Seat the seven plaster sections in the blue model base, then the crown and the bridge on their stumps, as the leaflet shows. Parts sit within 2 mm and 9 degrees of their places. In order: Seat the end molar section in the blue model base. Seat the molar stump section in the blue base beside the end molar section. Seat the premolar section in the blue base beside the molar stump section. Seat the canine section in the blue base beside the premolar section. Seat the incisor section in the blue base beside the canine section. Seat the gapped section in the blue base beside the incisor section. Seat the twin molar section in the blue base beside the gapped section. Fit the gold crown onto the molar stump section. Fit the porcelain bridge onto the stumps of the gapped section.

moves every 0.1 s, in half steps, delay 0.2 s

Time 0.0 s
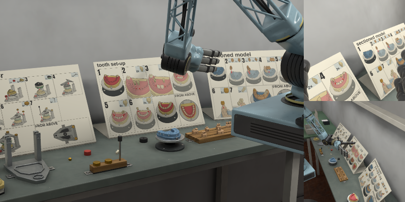C514 R539571721528507596592526471152t500408676i530590678m500590678r470590678e534473587

hold
Ri500503499r500503499
Ri500513494r500513494
Ri500520490r500520490
Ri500528483r500528483
Ri500521485r500521485
Ri500511491r500511491
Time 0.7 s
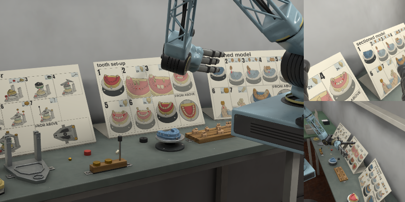C514 R539571721528507596592526471152t500408676i530611668m500590678r470611668e534473587

Ri500505496r500505496
Ri500509492r500509492
Ri500507494r500507494
Rt500504500m500497500
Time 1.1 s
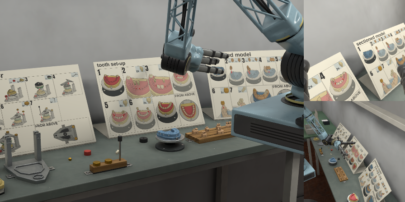C514 R539571721528507596592526471152t500407676i530621661m500590678r470621661e534473587

Rt500507500m500493500
R501502498t500510500m500490500
Rt500510499m500490499
Rt500510499m500490499
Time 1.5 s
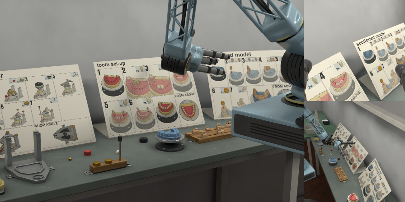C514 R539571721528507596592526471145t500414676i530625657m500583679r470625657e533473587

Rt500508500m500490500
Rt500507500m500490500
Rt500506500m500489500
Rt500507500m500489500
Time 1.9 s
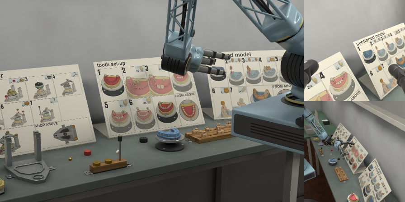C514 R539571720528507596592526471124t500424676i530625657m500572678r470625657e533473587

Rt500507500m500489500
Rt500508499m500489500
Rt500508500m500495500
Rt500509500m500495500
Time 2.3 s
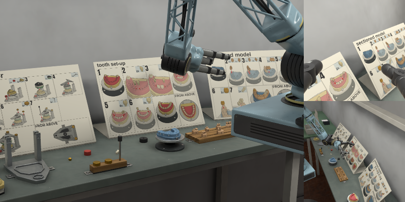C514 R539571720528507596592526471103t500431676i530625657m500558678r470625657e533473587

Rt500509500m500496500
Rt500509500
Rt500501500m500495500
Rt500508500i500497502m500482498r500497502
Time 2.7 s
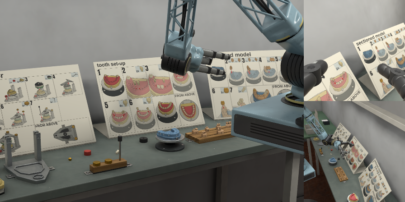C514 R539571720528507596592526471086t500442676i530625657m500551678r470625657e533473587

Rt500499500i500500499m500501500r500500499
Rt500503500i500501499m500505501r500501499
Rt500502500m500509501
hold
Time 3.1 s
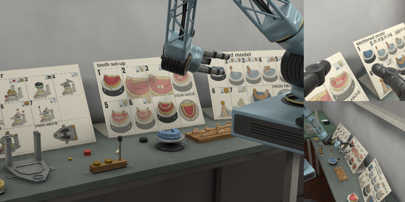C514 R539571720528507596592526471079t500445676i530624657m500547678r470624657e533473587

hold
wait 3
Re490500500
Re484498500
Re482498501
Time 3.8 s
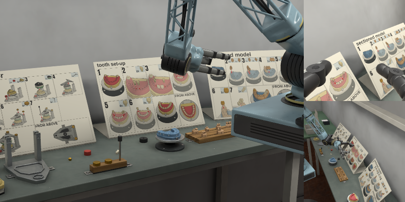C514 R539571720528507596592526471080t500447676i530625657m500550678r470625657e533473587

R502502501e480500499
Re477498500
Re474498500
Re472498500
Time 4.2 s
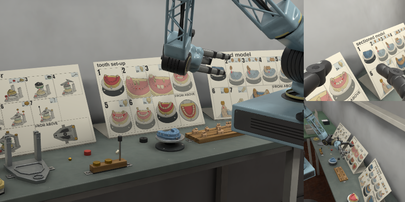C514 R539571721528507596592526471080t500447676i530625657m500550678r470625657e530473587

R500502500e470496502
Re469496504
Re469496501
Re469498501
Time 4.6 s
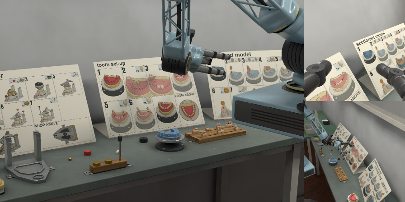C514 R539571721528507596592526471080t500447676i530625657m500550678r470625657e523473587

Re470496502
Re472496503
Re473496504
Re475496503
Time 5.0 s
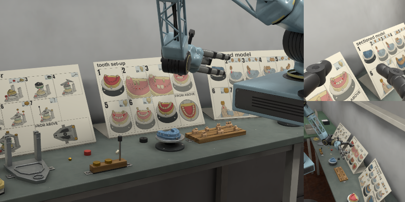C514 R539571721528506596592526471080t500447676i530625657m500550678r470625657e516473587

Re476496504
Re476498504
Re478498503
Re479496504
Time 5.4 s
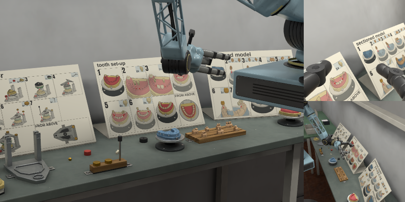C514 R538571721528506596592526471080t500447676i530625657m500550678r470625657e509473588

R503500500e481496505
Re482496503
Re482496503
Re483496505
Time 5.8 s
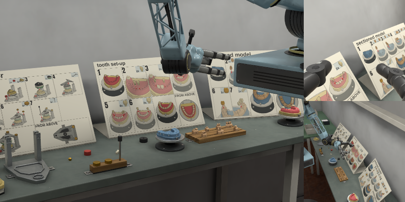C514 R539571721528506596592526471080t500447676i530625657m500550678r470625657e505473589

R500498500e485496503
Re488496503
Re493496502
Re496498502
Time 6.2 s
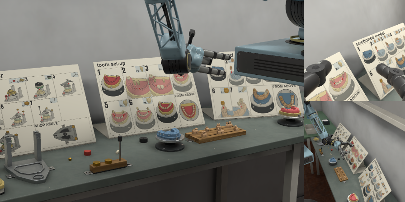C514 R539571721528506596592526471080t500447676i530625657m500550678r470625657e501472590

Re496496502
hold
hold
hold
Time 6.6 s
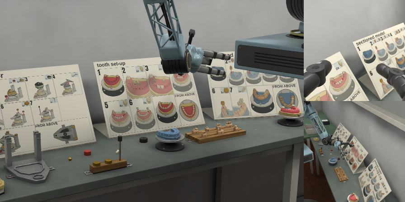C514 R538571721528507596592526471080t500447676i530625657m500550678r470625657e501472590

hold
hold
R504500501
R509504502496502502500
R515510504490504503500e502488507
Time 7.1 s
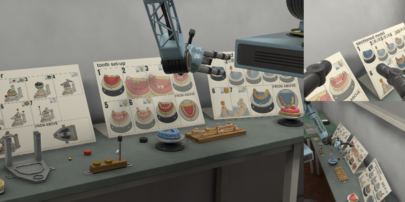C514 R539571721528507596592526471080t500447676i530625657m500550678r470625657e501472590

R521514506488506503500e501486511
R525520507485508506500e502484517
R531526506481510508500e504478521
R536530503475512509500e507472526
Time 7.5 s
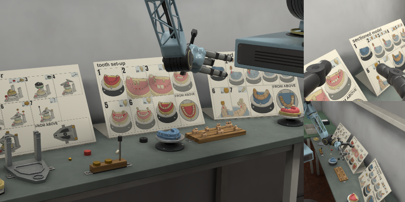C514 R542574721531514594591526466080t500447676i530625657m500550678r470625657e501470593

R538532500474512510500e509468530
R541536497472514513500e509466533
R542538492469514514500e511464537
R540538486468514515500e514460540
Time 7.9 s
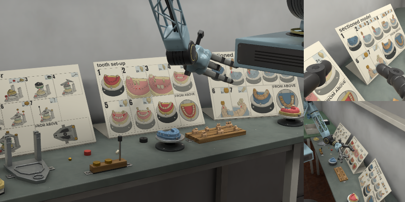C514 R549580722536529588586525456080t500447676i530625657m500550678r470625657e502466597

R539538480466514517500e516458541
R534536476465514518500e518458542
R530534472465516518500e518458542
R526532467467514519500
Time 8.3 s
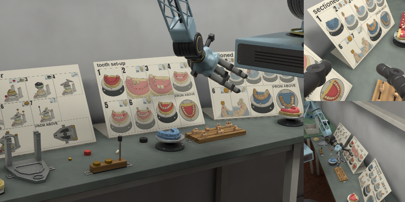C514 R558589719540552575578523442080t500447676i530625657m500550678r470625657e504459604

R519528464468512521500e520460542
R514524463469512519500e522458546
R512520466471512520500e523464541
R508516468474510520500e521468537
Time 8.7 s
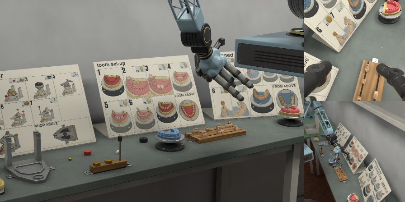C514 R563597711538574556569518430080t500447676i530625657m500550678r470625657e507453611

R505510468478510518500e520468536
R502508471480508515500e516474528
R500506477484506513500e514480524
R499504482488504508500e512484520
